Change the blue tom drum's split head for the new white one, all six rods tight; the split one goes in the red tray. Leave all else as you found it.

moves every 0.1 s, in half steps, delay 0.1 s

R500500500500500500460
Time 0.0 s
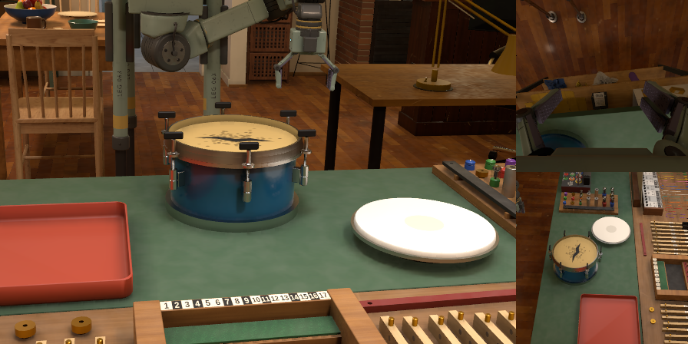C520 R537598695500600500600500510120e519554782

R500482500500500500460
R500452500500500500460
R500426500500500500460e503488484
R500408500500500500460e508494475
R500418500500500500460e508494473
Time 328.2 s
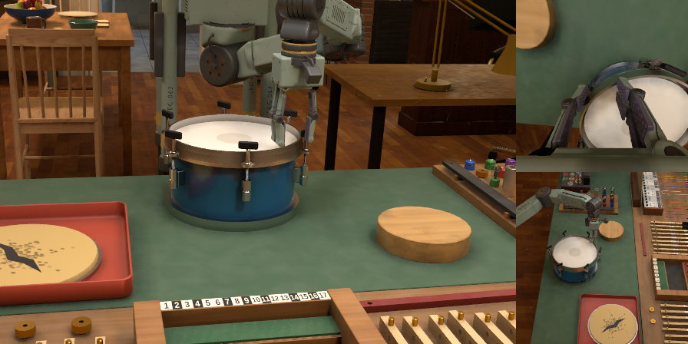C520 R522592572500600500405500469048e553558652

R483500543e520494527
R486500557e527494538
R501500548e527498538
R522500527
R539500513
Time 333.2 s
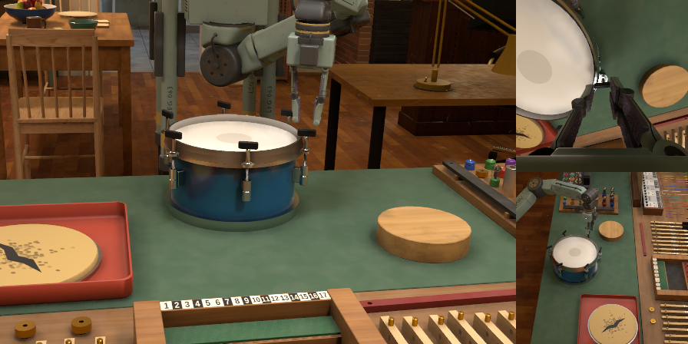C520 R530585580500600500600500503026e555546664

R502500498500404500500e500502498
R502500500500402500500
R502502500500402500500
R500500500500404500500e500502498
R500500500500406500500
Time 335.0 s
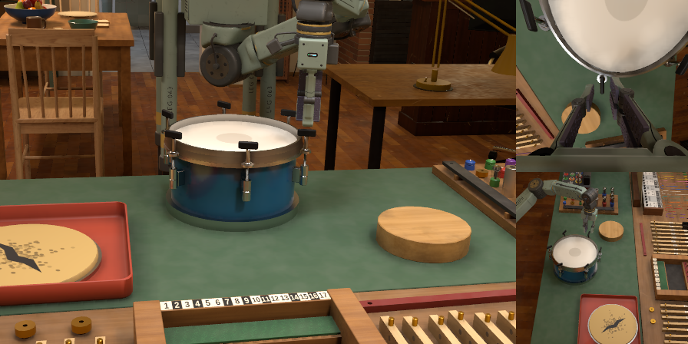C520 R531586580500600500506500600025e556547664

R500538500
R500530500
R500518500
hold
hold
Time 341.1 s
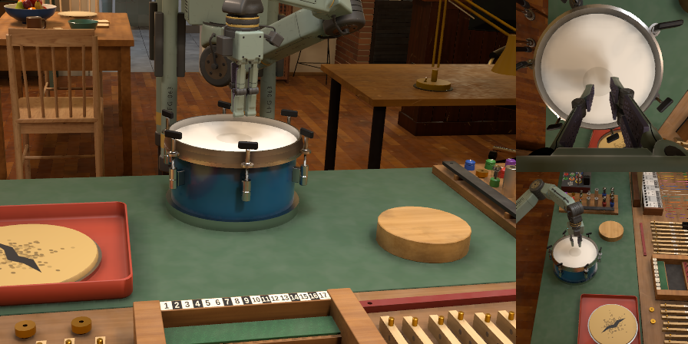C520 R495584592501600500562499421026e551545658

R433502522500402502500e480500475
R431500523500400500500e480506471
R433500520500400500500e478506471
R433500520500400502500e474502472
R433502522500402502500e474500472
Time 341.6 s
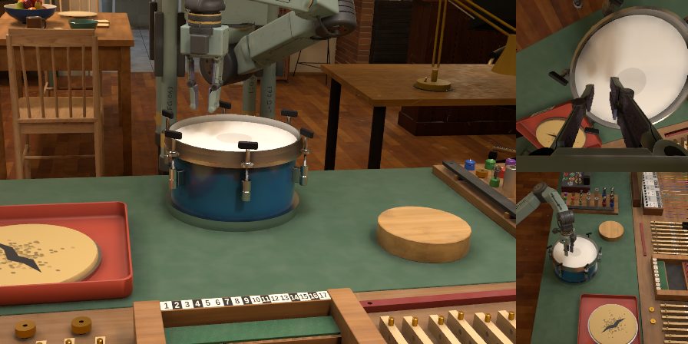C520 R477585598501600500600499500026e545545652

R437502522500408502500e472496474
R441500520500414500500e472504472
R457500515500434500500e477502479
R471500510500454502500
R486500505500476502500
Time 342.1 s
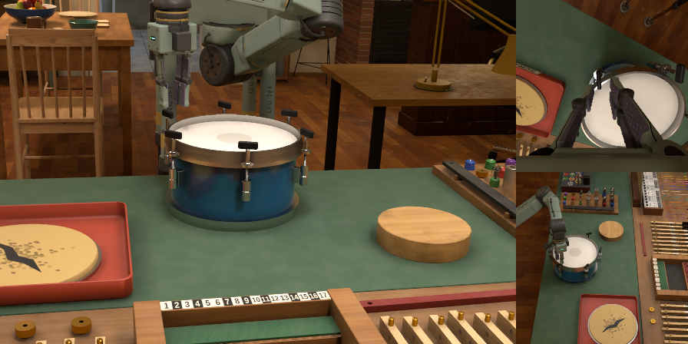C520 R463585603501600500575500566026e539544646

hold
hold
R500500500
hold
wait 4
R500516500500510500497
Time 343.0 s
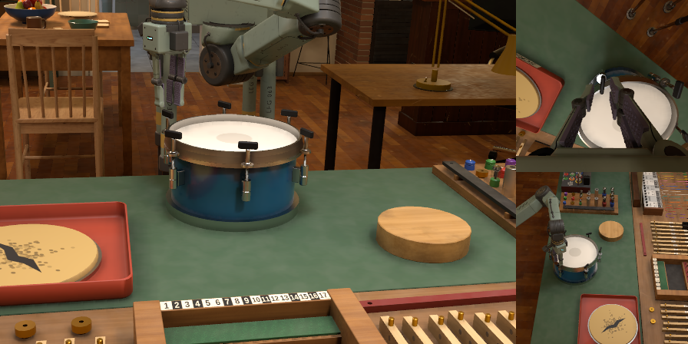C520 R461585603500600500571500571026e538544646

R502532500500518500497
R502538500500514500500
R500532500
R498516500
hold
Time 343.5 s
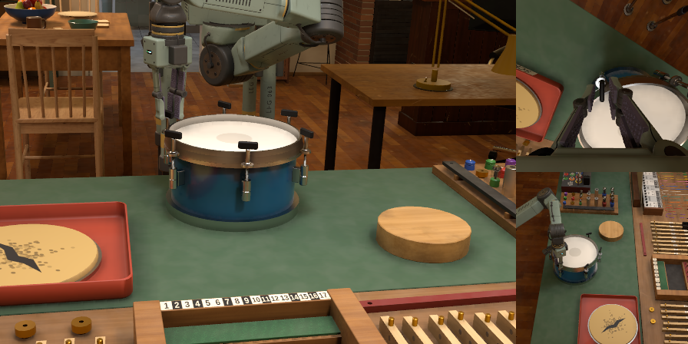C520 R461592603500600500577500564023e540548645

R500500500
R500500500500500500477
hold
hold
hold
R500500500
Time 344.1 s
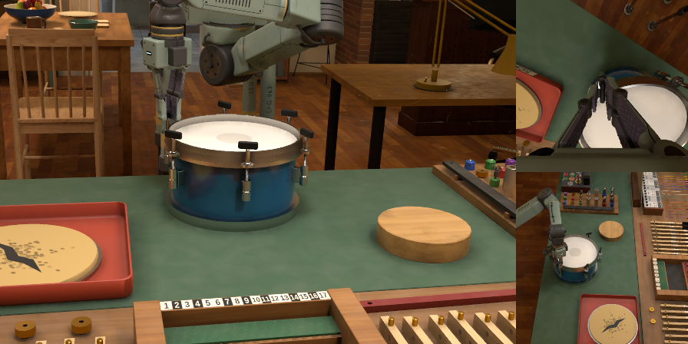C520 R461592604500600500577500564008e540549645

hold
hold
hold
R500500500500524500500
R500500500500564500500e501524486
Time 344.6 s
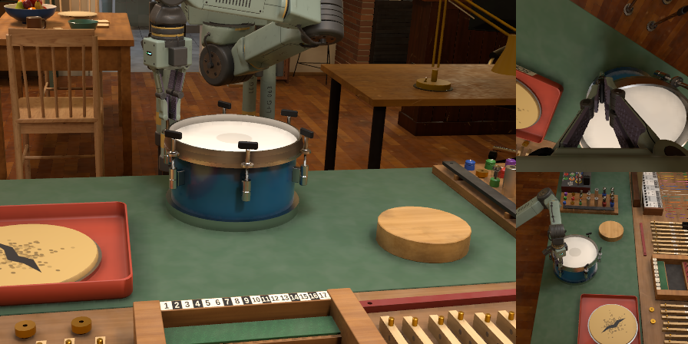C520 R461592604500600500577500563007e540549644

R500500500500596500500
R500500500500604500500e497540478
R500500500500608500500e497526486
R500500500500608500500e498506496
R500500500500608500500e498498500
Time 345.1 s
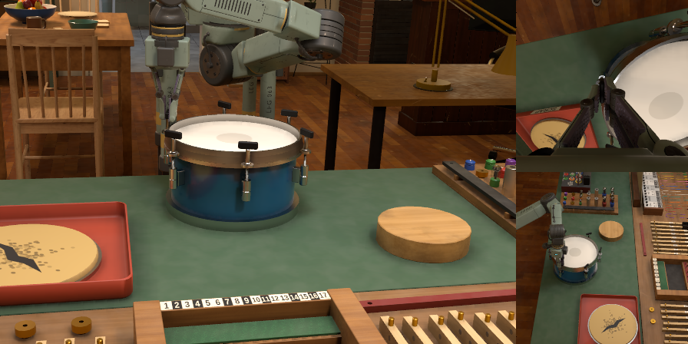C520 R461592604500600500599500483007e540556641

R500500500500606500500e498498500
R500500500500606500500e498508494
R500500500500610500500e498500498
R500500500500610500500e496502496
R500500500500608500500e498494502
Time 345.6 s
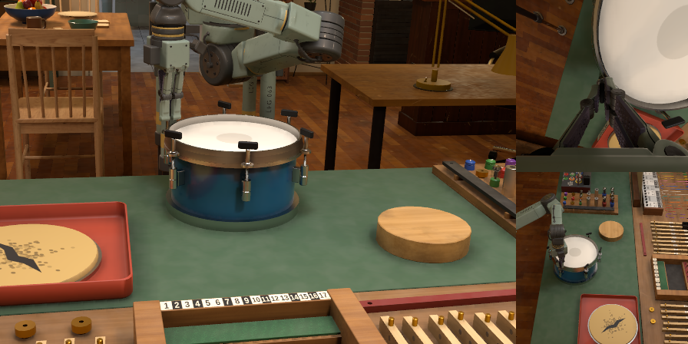C520 R461592604500600500542500409007e540557640

R500500500500606500500e498502498
R500500500500608500500e498492502
R500500500500608500500e498504496
R500500500500612500500e500502498
R500500498500612500500e500508496
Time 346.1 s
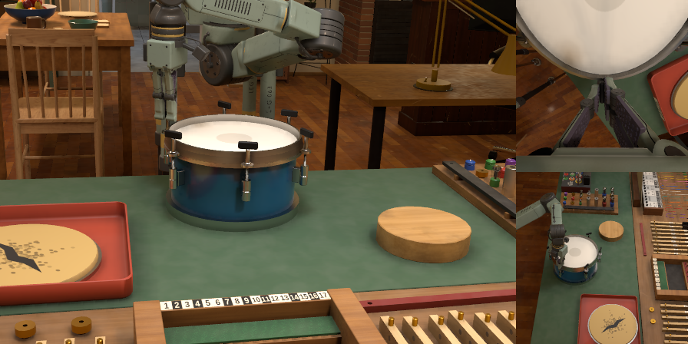C520 R461592604500600500452500412007e540556640

R500500500500612500500e500496502
R500500498500612500500e500504498
R500500500500612500500e500496502
R500500498500616500500e500504498
R500500500500616500500e500500500
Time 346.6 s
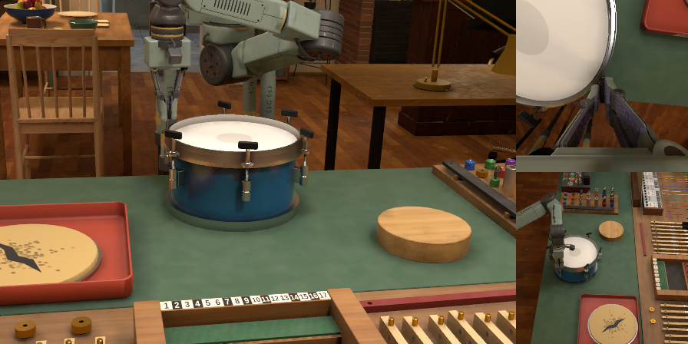C520 R461592604500600500401500487008e540556641

R502500500500592500500e502498502
R502500498500552500500
hold
hold
R502500494500508500514
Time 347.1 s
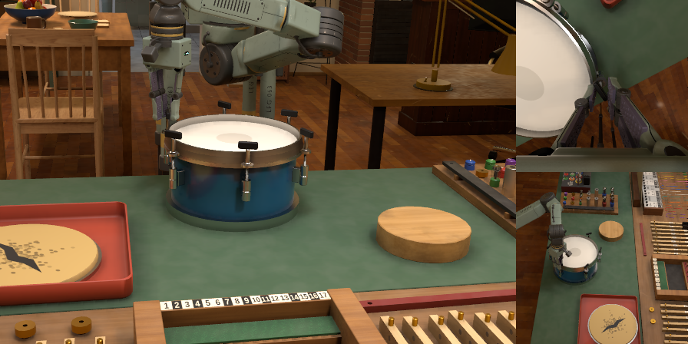C520 R461592604500600500406500535019e540555641

hold
hold
hold
R500496502
R502478500500500500500
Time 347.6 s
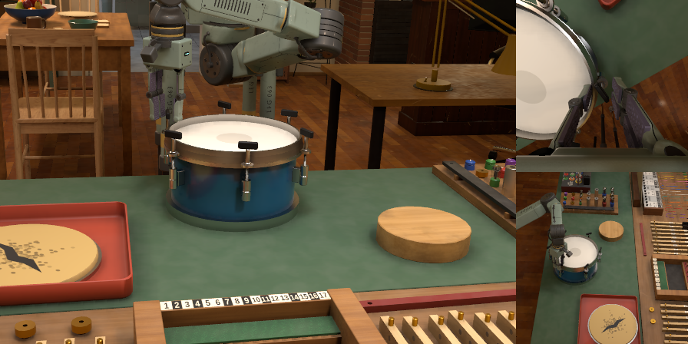C520 R461592603500600500407500538033e540555641

R502460500500496500493
R508458503500478500500e499468516
R520472505500456500500e512468527
R532486506500430500500e522470537
R539496507500414500500e527468544
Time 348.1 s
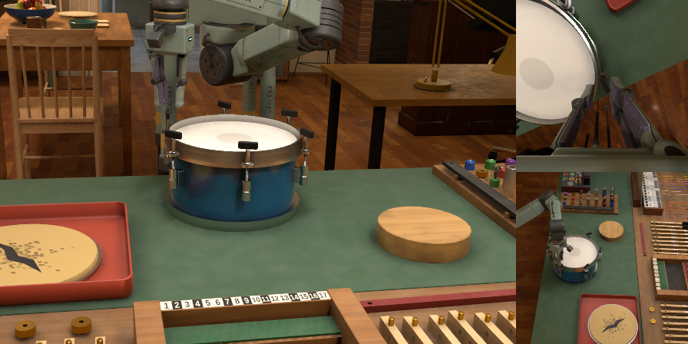C520 R464584604500600500401500517026e541549646

R543500509500406500500e529466550
R543500509500406500500e528490536
R543500509500404500500e528498532
R543502507500402500500e528504530
R543500509500402500500e526500532
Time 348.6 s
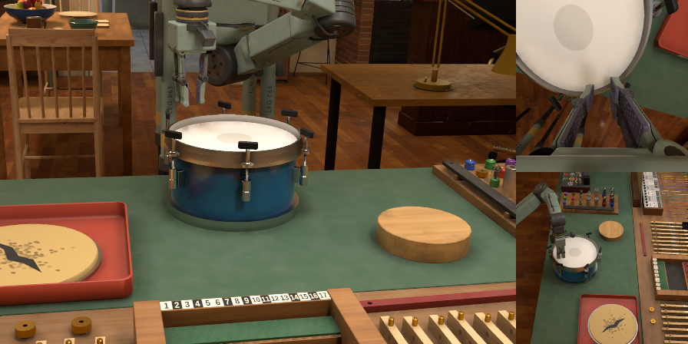C520 R476584606500600500423500436026e549545656

R543502509500404500500e524496534
R545500507502404500500e524500532
R543500509502404500500e520494537
R543500509500402500500e522504531
R543500509500404498500e520498535
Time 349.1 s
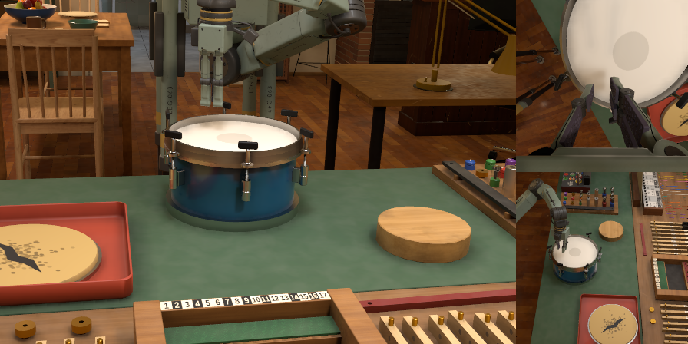C520 R487584609500600500501500400026e555545665

R543502507500406500500e518500533
R543500507500406500500e516498533
R543500507500404500500e516494537
R543500509500402500500e516500533
R543500509500402500500e514502533
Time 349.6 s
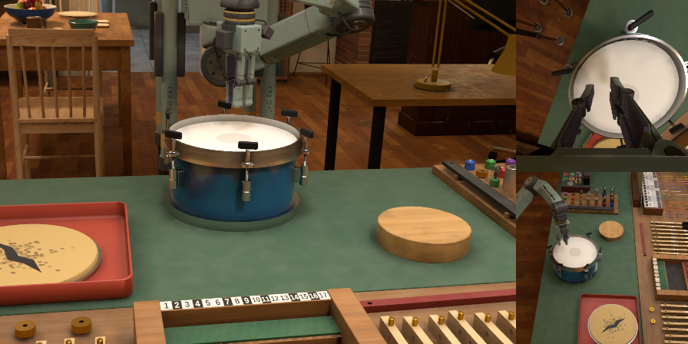C520 R498585611500600500577500436026e560545674

R543500509502404500500e516508529
R543500509502404500500
R543502509500402500500e512502531
R543502509500406498500e510498533
R543500507500406500500e510500531
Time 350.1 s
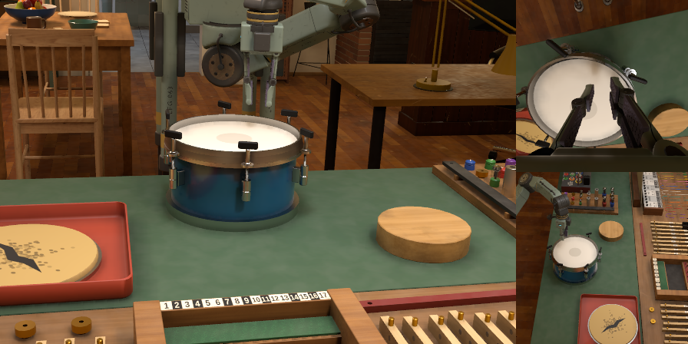C520 R509585613500600500598500519026e564545683

R543500507500402500500e508498532
R541500509500406500500e504494534
R539500507500414498500e508502526
R535500508500424498500e505500522
R526500504500440500500
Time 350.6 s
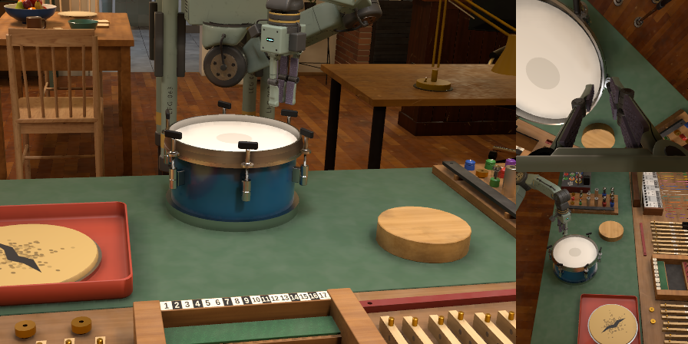C520 R520585615500600500552500585026e566545691

R520500505500454500500e501498514
R510500503500474500500e504508504
Re502506500
hold
hold
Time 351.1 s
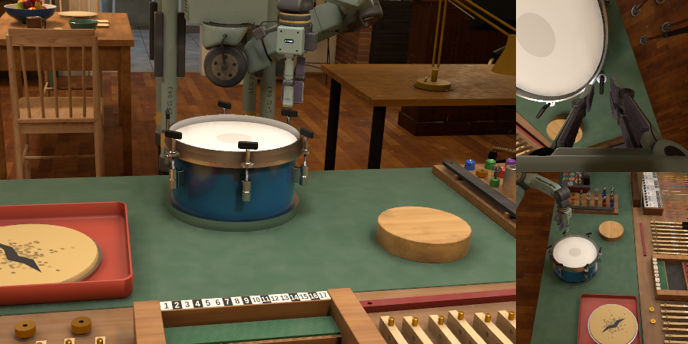C520 R524585616500600500526500597026e566545693

hold
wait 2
R500516498500504500497
R502532498500506500500
R502538500
R500532502500502500500
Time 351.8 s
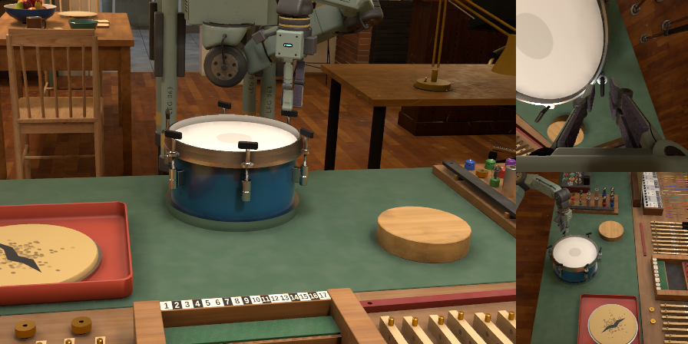C520 R524589616500600500529500596023e567548692

R498518500
hold
R500500500
R500500500500500500477
hold
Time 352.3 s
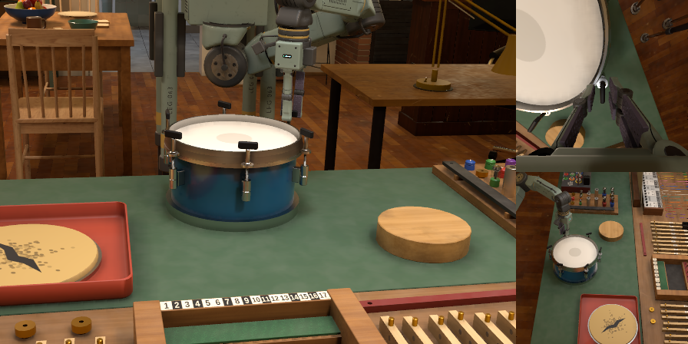C520 R524592616500600500529500596023e568549692

R500500500
hold
hold
hold
hold
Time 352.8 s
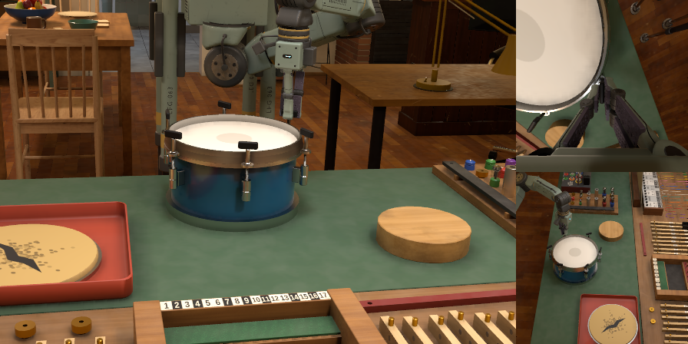C520 R524592616500600500529500596007e568549692

hold
R500498500500508500500
R500498500500544500500e505516492
R500498500500582500500
R500498498500604500500e515546477
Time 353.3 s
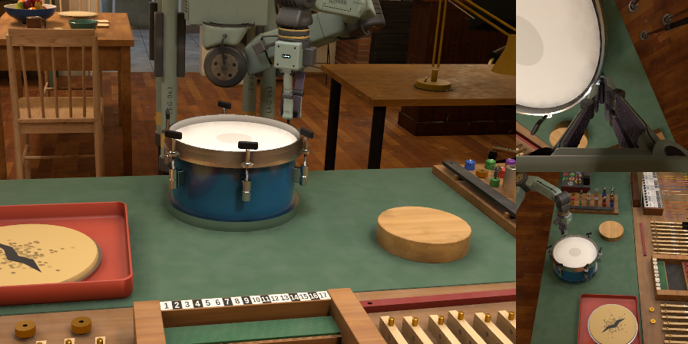C520 R524592616500600500548500588007e569553691

R500498498500608500500e505518490
R500498498500606500500e502508494
R500498500500606500500e500500500
R500498500500608500500e500500498
R500498500500608500500e498494500
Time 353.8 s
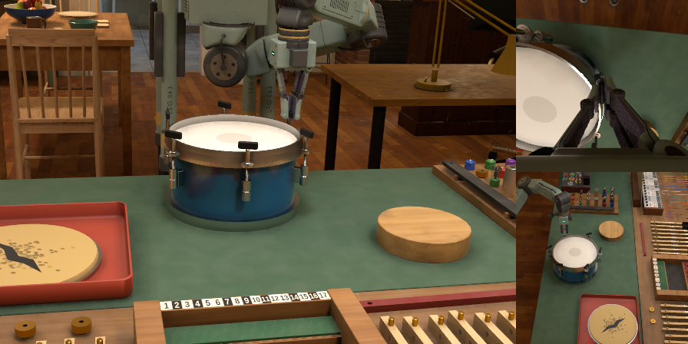C520 R524592616500600500600500509007e570556689

R500498498500608500500e500502496
R500498498500608500500e500502498
R500498498500606500500e498494502
R500498500500608500500e498496500
R500498500500608500500e498494502
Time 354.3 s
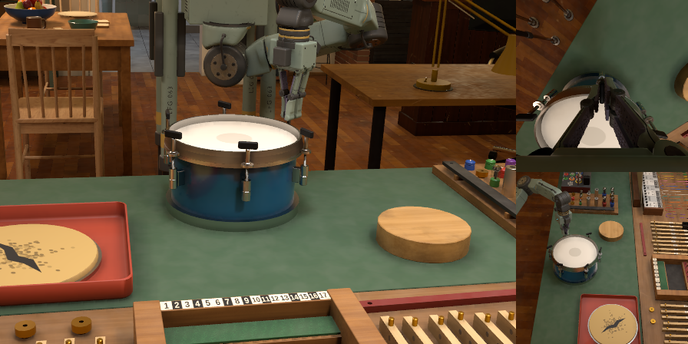C520 R524592616500600500564500423007e570556689

R500498500500608500500e500504496
R500498500500608500500e498498496
R500498500500612500500e500500498
R500498500500614500500e498494500
R500498500500614500500e500504494
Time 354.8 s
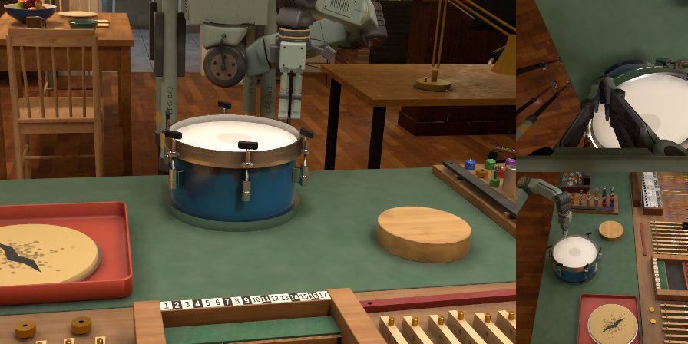C520 R524592616500600500473500404007e570556689

R500498500500612500500e502506498
R500498500500614500500e500498500
R500498500500616500500e502504500
R500498500500610500500e502508496
R500498502500576500500e502506498
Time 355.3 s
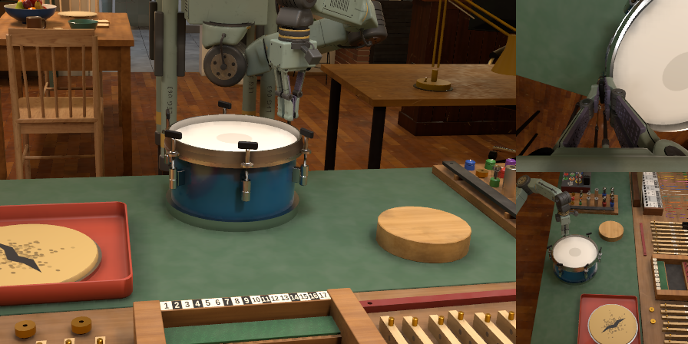C520 R524592616500600500406500465012e570556689

hold
hold
hold
R500500500502510500514
hold
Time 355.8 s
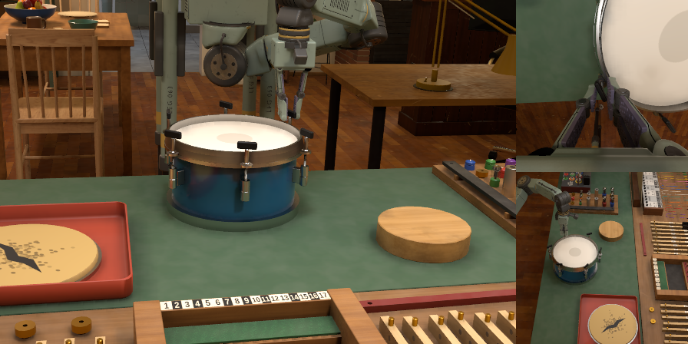C520 R524592616500600500401500485016e570556689

R500500500500506500500
hold
hold
hold
R500486500
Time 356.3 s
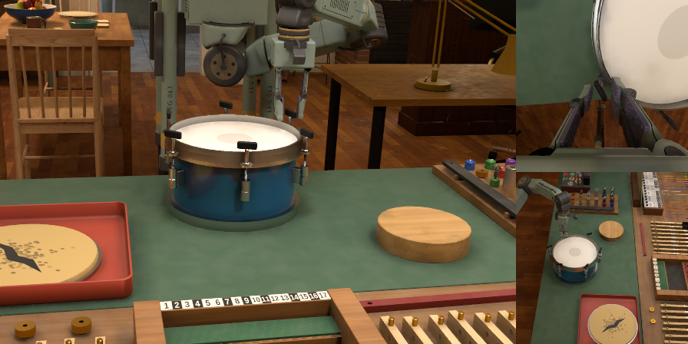C520 R524592616500600500401500488031e570557689

R500464500500498500500
R494456494500486500495e486468495
R483466487500466500500e479458491
R472482476500444500500e475454484
R464492466500422500500e472454476
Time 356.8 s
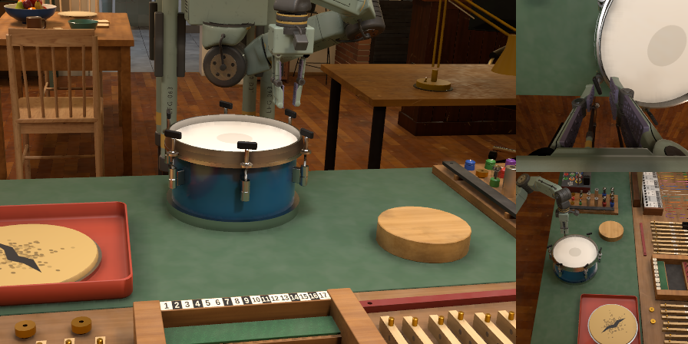C520 R521584613500600500406500466026e566549687

R457498463500410500500e475474460
R455500461500402500500e479488451
R457502461500402500500e481496449
R455500461498402500500e480502447
R455502461498404500500e479504449
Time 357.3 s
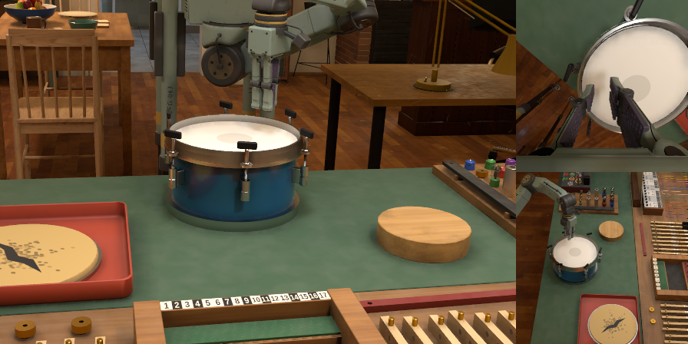C520 R509584603500600501464501407026e560545674

R455502461498402500500e475500452
R455500461500402500500e473504450
R455500461500402500500e471500452
R455500461500402500500e471506450
R455500463498404500500e467498456
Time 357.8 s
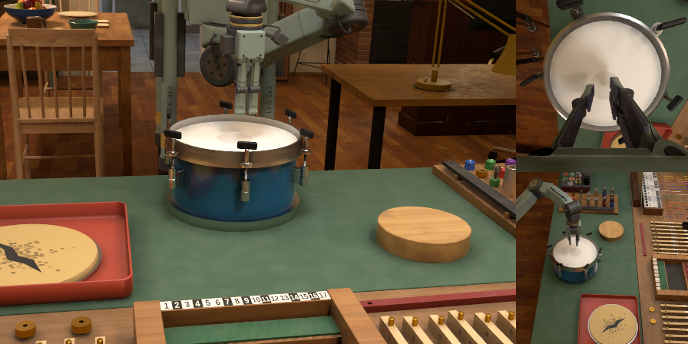C520 R498584593500600501550501413026e552545660

R455502463498404500500e467504454
R455500461498402500500e463498456
R455502459500400500500e463506454
R455500461500400500500
R455502461500402500500e459504459
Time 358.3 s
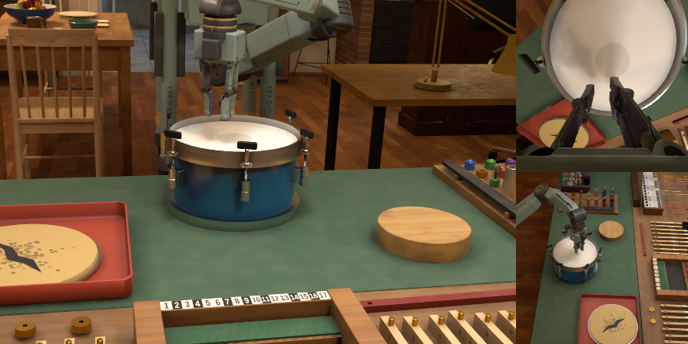C520 R486585582500600501599500484026e542545649

R455500461498404500500e459504463
R455502461498404500500e456494467
R455500463498404500500e456500467
R458500465498406500500e456506465
R462502466500414500500e456500473
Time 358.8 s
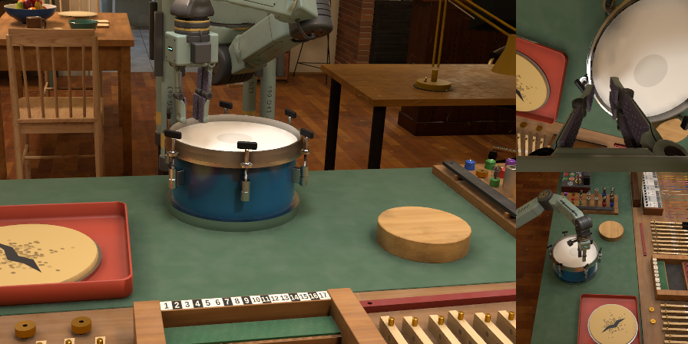C520 R474585572500600500576500565026e530546639

R468500470500430500500
R475498480498446500500
R485500487498466500500
R496500494500486500500
R500500498500496500500
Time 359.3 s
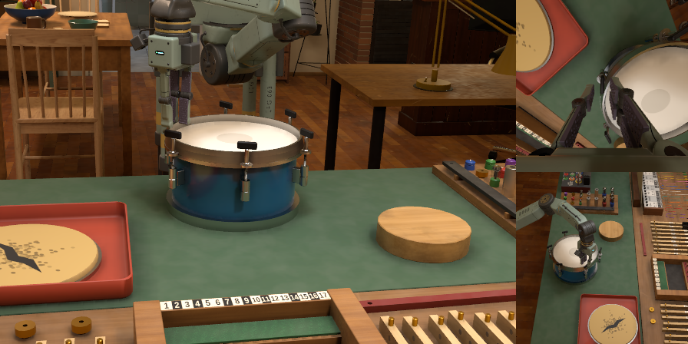C520 R468585567500600501542499591026e523545636

hold
hold
hold
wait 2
R500518502500506500500
R500534504500510500500
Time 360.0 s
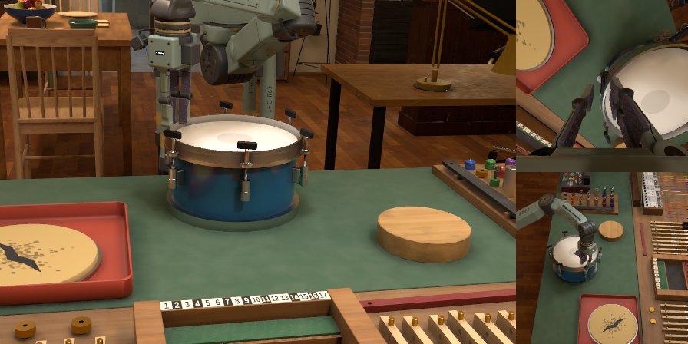C520 R468586568500600500543500590026e524545636

R502538502
R500528500
R500516500
R500506500
hold
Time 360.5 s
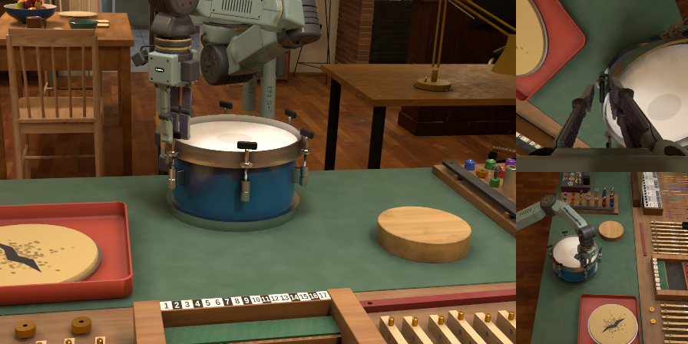C520 R469592568500600500546500589025e526548635

R500500500500502500474
Re500494504
R500500500500500500500
hold
hold
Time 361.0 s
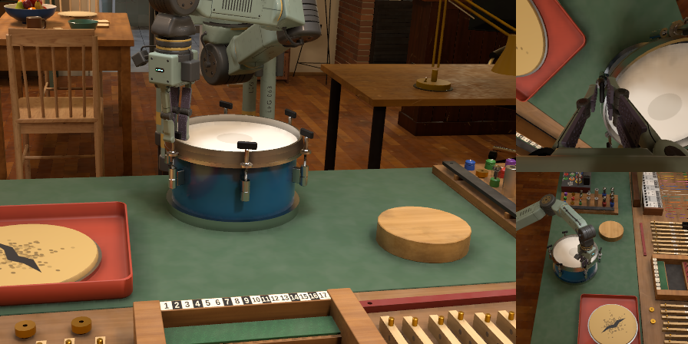C520 R469592568500600500546500589008e526548636

hold
hold
hold
hold
hold
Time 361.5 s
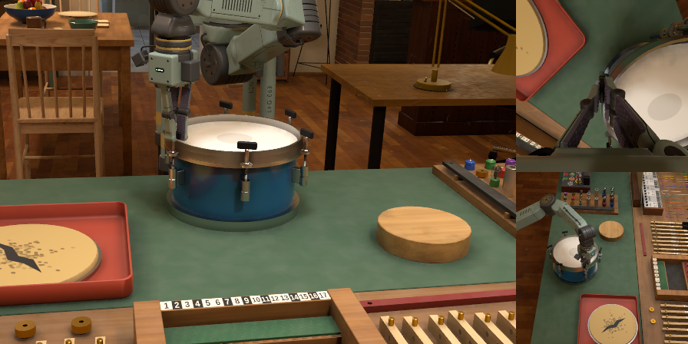C520 R469592568500600500546500589007e526548636

R500500500500506500500
R500500500500542500500
R500500500500582500500e504516494
R500500500500602500500
R500500500500604500500e504518494
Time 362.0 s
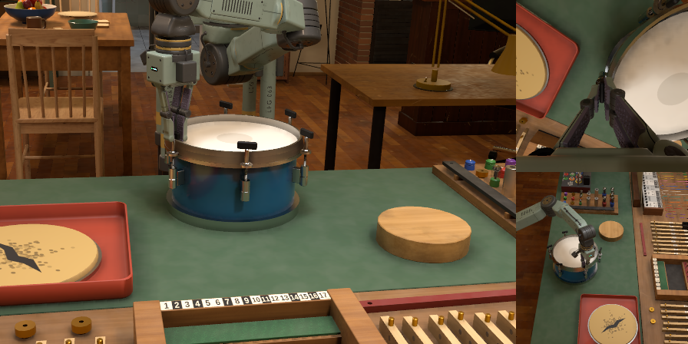C520 R469592568500600500582500557007e526551634

R500500500500608500500
R500500500500606500500e502518494
R500500500500606500500
R500500500500606500500e502516494
R500500500500606500500
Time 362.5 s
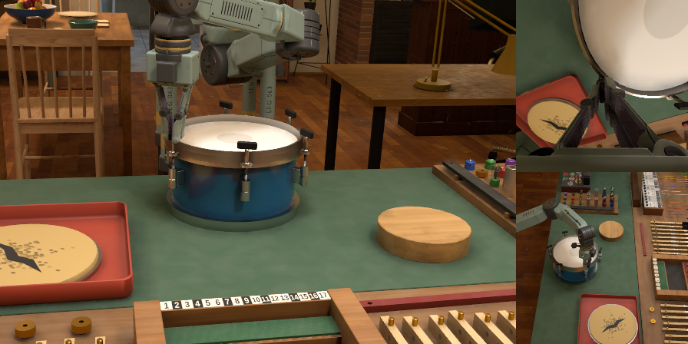C520 R468592568500600500593500464007e527556632

R502500500500604500500e502514496
R502500500500606500500
R502500500500606500500e500512496
R502500500500608500500e500506498
R502500500500608500500e500492502
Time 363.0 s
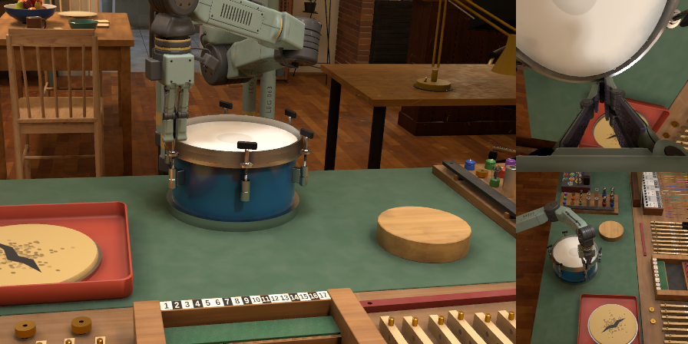C520 R468592568500600500525500403007e527559631

R502500500500610500500e502492504
R502500500500608500500
R502500500500608500500e500510496
R502500500500614500500e500496502
R502500500500616500500e502488506
